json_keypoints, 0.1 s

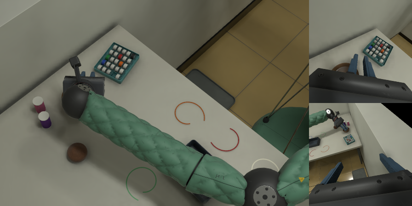R 495 -497 309, 70 30 -64, 45 -89 8, 110. L 907 -155 63, -17 -77 -62, -98 22 -1, 17. Camera 924 560 1135, -16 -47 -87, -97 22 5
{"right": {"points": [410.9, -533.4, 386.0, 465.8, -439.4, 303.7, 524.5, -554.9, 313.5]}, "left": {"points": [927.2, -62.8, 137.3, 889.0, -150.9, 63.0, 925.0, -159.0, 63.3]}}

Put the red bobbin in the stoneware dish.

{"right": {"points": [411.1, -533.5, 385.8, 466.1, -439.6, 303.4, 524.8, -555.1, 313.5]}, "left": {"points": [905.5, -94.7, 139.2, 855.3, -175.1, 63.6, 886.7, -187.7, 63.9]}}
